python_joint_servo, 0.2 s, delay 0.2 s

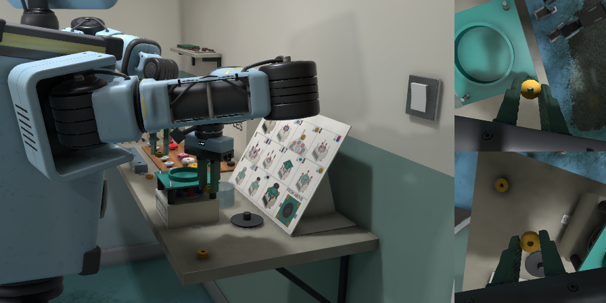R joints 108 35 -103 124 -89 79 -107, 341 -120 140, 0 0 -100, -26 97 0, 24. L joints 119 36 -111 120 108 -68 122, 340 111 173, -12 -13 -98, -70 71 -1, 23. Torso joints 509. Base. Camera -271 -1024 529, 57 78 -27, 81 -59 1
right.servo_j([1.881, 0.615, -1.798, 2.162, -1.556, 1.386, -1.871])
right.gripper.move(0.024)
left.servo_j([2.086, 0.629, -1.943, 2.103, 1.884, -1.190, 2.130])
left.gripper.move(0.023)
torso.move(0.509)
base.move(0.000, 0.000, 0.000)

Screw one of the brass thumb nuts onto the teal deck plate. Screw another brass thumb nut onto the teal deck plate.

right.servo_j([1.880, 0.617, -1.799, 2.162, -1.558, 1.385, -1.872])
right.gripper.move(0.018)
left.servo_j([2.076, 0.623, -1.945, 2.098, 1.878, -1.186, 2.130])
left.gripper.move(0.017)
